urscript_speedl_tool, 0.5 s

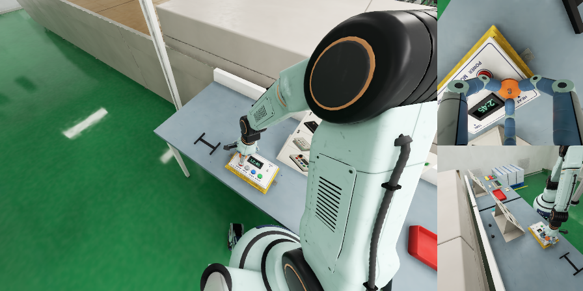R 121 645 329, 1 100 3, 30 -3 96, 32, tips 0 -25 133, 21 11 132, -21 12 133. Base. Camera 1536, 0 86 51, 100 0 0

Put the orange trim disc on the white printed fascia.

speedl(in_tool([0.000, 0.000, 0.000, 0.00, 0.00, 0.00]), a=5)
rq_move(177)
set_thumb([0.000, -0.013, 0.001])
set_index([0.017, 0.009, 0.003])
set_middle([-0.017, 0.010, 0.004])
set_base([0.000, 0.000, 0.000])
